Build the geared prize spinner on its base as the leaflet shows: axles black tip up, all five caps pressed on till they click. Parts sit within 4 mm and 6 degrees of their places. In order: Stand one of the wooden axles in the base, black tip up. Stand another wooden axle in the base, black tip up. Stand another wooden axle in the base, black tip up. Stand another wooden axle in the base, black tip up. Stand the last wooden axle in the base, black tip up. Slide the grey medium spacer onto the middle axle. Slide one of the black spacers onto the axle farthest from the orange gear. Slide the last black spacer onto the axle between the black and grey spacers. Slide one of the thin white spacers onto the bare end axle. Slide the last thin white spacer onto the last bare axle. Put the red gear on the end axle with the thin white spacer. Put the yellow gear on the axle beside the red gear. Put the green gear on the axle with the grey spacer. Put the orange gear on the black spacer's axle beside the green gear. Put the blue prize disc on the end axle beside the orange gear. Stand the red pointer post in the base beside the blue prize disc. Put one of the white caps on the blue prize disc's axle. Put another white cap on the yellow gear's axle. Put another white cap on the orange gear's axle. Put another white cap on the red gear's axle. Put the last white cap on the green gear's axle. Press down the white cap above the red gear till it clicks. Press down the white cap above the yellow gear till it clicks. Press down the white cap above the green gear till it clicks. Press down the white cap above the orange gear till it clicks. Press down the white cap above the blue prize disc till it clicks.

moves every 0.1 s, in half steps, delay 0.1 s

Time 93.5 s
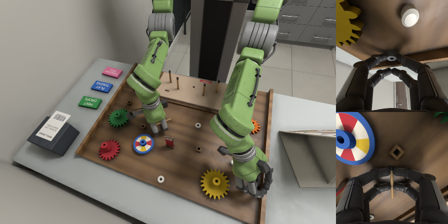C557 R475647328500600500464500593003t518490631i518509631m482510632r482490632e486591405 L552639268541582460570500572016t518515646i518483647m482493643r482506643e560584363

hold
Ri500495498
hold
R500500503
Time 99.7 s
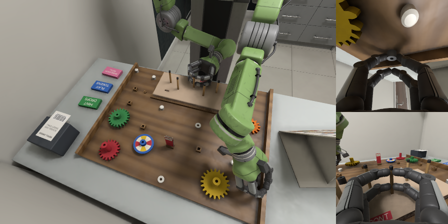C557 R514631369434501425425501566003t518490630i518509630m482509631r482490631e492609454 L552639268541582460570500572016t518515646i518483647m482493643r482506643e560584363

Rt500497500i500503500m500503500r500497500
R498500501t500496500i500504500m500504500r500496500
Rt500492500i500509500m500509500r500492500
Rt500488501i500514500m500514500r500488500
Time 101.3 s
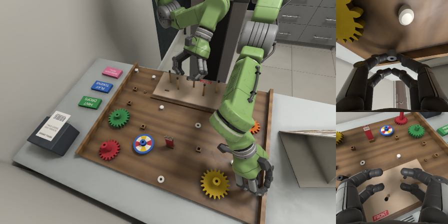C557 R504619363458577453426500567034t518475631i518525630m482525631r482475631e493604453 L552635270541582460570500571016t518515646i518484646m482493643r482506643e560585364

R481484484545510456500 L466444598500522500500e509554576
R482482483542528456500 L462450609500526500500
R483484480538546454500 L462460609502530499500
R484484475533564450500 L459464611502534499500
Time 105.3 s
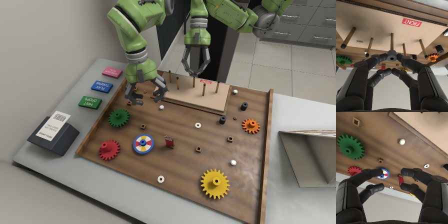C557 R472614334504597474599500515034t518475631i518525630m482525631r482475631e486575422 L514617367489581443598499480016t518516646i518484646m482493643r482506643e587603417

hold
L501488502
L501476502
L501462502
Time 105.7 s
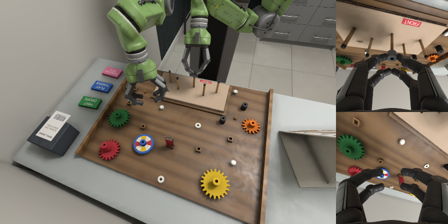C557 R472614334504597474599500515034t518475631i518525630m482525631r482475631e486575422 L515616367489582443598499480016t518516646i518484646m482493643r482506643e587602417

L501458502
L501470502
hold
hold
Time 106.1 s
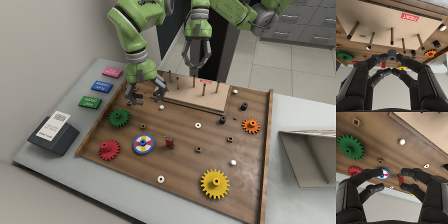C557 R472614334504597474599500515034t518475631i518525630m482525631r482475631e486575422 L515609367489582443598499480016t518516647i518484646m482493643r482506643e584600416

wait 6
L501500502
hold
hold
hold
L501514502
L500528503500500497500
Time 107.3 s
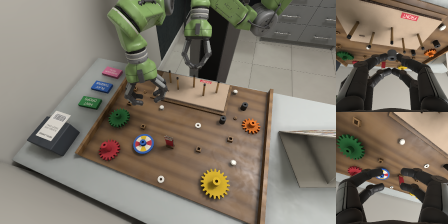C557 R472614334504597474599500515034t518475631i518525630m482525631r482475631e486575422 L515609367489582443598499480016t518516647i518484646m482493643r482506643e584600416

L498532501
L500526503
L501520502i501514495
L501516502
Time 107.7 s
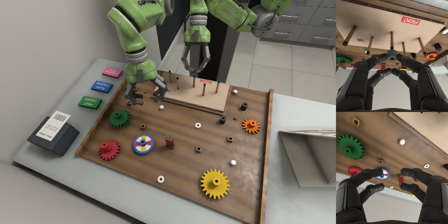C557 R472614334504597474599500515034t518475631i518525630m482525631r482475631e486575422 L514615367490582443598498480016t518516647i518484646m482493643r482506643e586602417

hold
hold
hold
R504504482 L501518502
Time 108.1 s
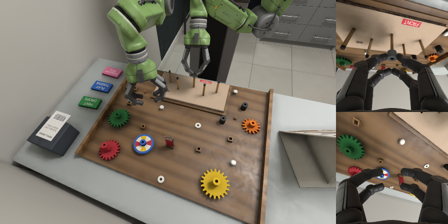C557 R472614334504597474599500515034t518475631i518525630m482525631r482475631e486575422 L514617367490582443598498480016t518516646i518484646m482493643r482506643e587603417

R507510457497498500500 L501536502
R512514426492496499500 L503552500
R515514401486496498500 L502558499
R516514385482494496500 L501554502
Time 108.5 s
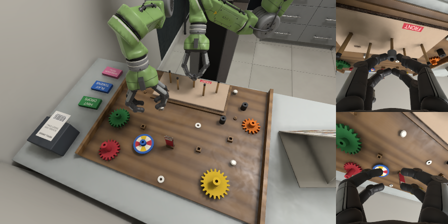C557 R473616326505596472599500516034t518475631i518525630m482525631r482475631e486575416 L514624367490582443598498480016t518516646i518484646m482493643r482506643e589604417

R518516381478492497500 L501542502
R518518381475492496500 L502528503
R518520381474492495500 L502514503
R516524382474492495500 L501506504
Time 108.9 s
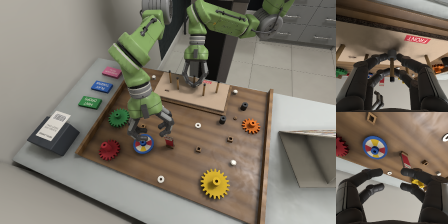C557 R477620301509592461598500521034t518475631i518525630m482525631r482475631e484573401 L514633367490582443598498481016t518516646i518484646m482493643r482506643e592606418

R514532386476492495500
R514544402480494497500
R511550424485496496500e496472438 L500498500e500502500
R507546460489498498500e495486461
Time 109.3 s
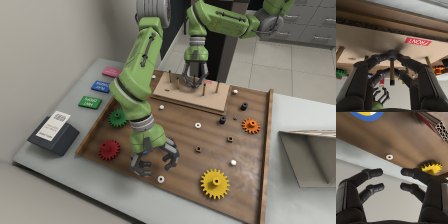C557 R480627278515585449596499527034t518475631i518525630m482525631r482475631e483566386 L514634367490582443598498480016t518516646i518484646m482493643r482506643e593606418

R501536484
R500520500
hold
hold
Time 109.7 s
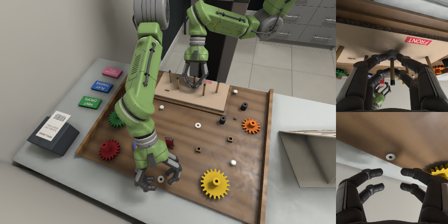C557 R481635272516582446596500528034t518475631i518525630m482525631r482475631e482564380 L514634367490582443598498480016t518516646i518484646m482493643r482506643e592606418

hold
hold
hold
hold
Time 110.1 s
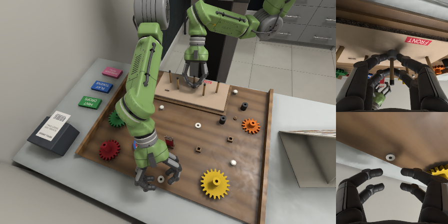C557 R481635272516582445596500527034t518475631i518525630m482525631r482475631e482564380 L514634367490582443598498480016t518516646i518484646m482493643r482506643e592606418

Rt500498502i500502502m500502502r500498502
Rt500488510i500512510m500512510r500488510
Rt500473516i500530517m500530517r500470517
Rt500464514i500537515m500537514r500463514
Rt500468506i500532506m500531506r500469506
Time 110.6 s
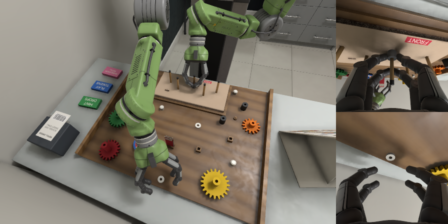C557 R481635272516582445596500527074t518455645i518546645m482546645r482454645e482564380 L514634367490582443598498480016t518516646i518484646m482493643r482506643e592606418

Rt500478499i500521499m500521499r500479499
Rt500488498
Ri500505499
Rt500498500
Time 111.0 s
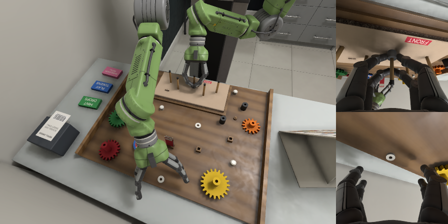C557 R481635272516582445596500527126t518426646i518573646m482573647r482427647e482564380 L514634367490582443598498480016t518516646i518484646m482493643r482506643e592606418

Rm500501500
Rt500507500i500494500m500495500r500505500 Lt500495498i500507497m500502499r500499499
R500498503500502500500t500506500 L501500502t500499500i500501500m500501500r500499500
R500498503501504502500t500505500i500495500m500495500r500505500 Lt500501500i500499500m500499500r500501500
R498498504501506502500t500503500i500495500m500495500r500505500 Lt500502500i500499500m500498500r500502500
R498498504501506502500t500503500i500495500m500495500r500505500 L500486503t500502500i500498500m500497500r500503500
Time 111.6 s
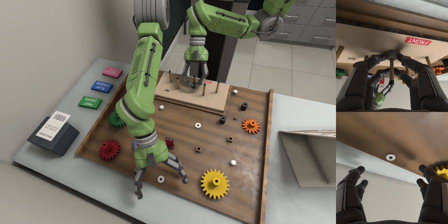C557 R481635272515582445597500526120t518432647i518568647m482568647r482432647e482564380 L515634367490582443598498480019t518517647i518482647m482492643r482507643e592606418

R498500504502506499500i500495500m500495500r500505500 L500464503t500503500i500497500m500497500r500503500
R498498504502504499500t500503500i500496500m500496500r500504500 L500436503t500507500i500492500m500489502r500512502
R498498504503504500500t500503500i500495500m500496500r500504500 L503412500i500494500m500487503r500513503
R498498504501506502500t500503500m500496500r500504500 L517410490503504500500m500488503r500512503
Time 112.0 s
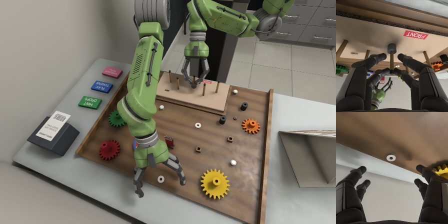C557 R480635272513583446597500522110t518435647i518562647m482562647r482438647e483564380 L514627367490582443598498480026t518521647i518479647m482488643r482511644e590605418

Rt500503500i500495500m500495500r500504500 L544424472506510498500r500508502
R499500506500504500500t500504500i500495500m500495500r500505500 L572452453512516496500m500496501
R500498503503506500500t500504500i500495500m500495500r500505500 L593480440518522494500
R498500504503506500500t500504500i500495500m500495500r500505500 L601506434520526493500
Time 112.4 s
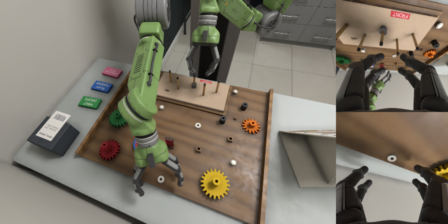C557 R479635272511583446598500519100t518440647i518556647m482557647r482443647e483564381 L522612362487585448596499473034t518525647i518475647m482476646r482524647e590602419

Rt500504500i500495500m500495500r500505500 L601524434521528492500
R498500504500504500500t500504500i500495500m500495500r500505500 L596538435520528490500
R498496504500506500500t500504500i500495500m500495500r500505500 L593548437520528490500
R498498504503506500500t500504500i500495500m500495500r500505500 L587556442517526490500
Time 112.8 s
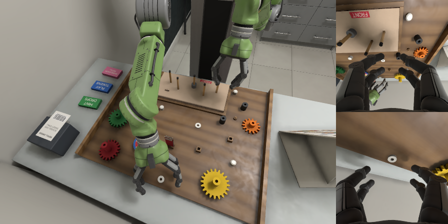C557 R479635272509584447599500516089t518445647i518550647m482551647r482449647e483564380 L543616349482592465589500455034t518525647i518475647m482475647r482524647e590601424

R498498504503506500500t500504500i500495500m500495500r500505500 L575562451513520490500
R498498504t500504500i500495500m500495500r500505500 L555560466508512491500
R498498504501504502500t500504500i500495500m500495500r500505500 L531550481505506494500
R498496504501506502500t500504500i500495500m500495500r500505500 L514532492502504496500
